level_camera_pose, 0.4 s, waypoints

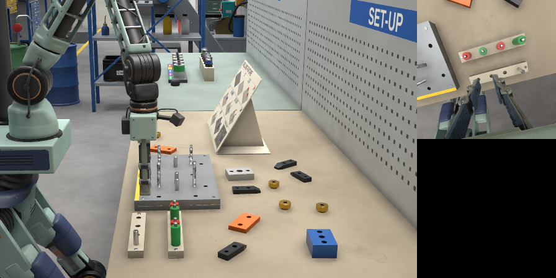R -146 504 1282, 0 100 2, 7 2 -100, 32. Base. Camera 630, 0 29 96, 100 -1 0
R463626571500600502507502400032 B500500500

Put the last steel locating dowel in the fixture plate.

R460633545500600501507501400032
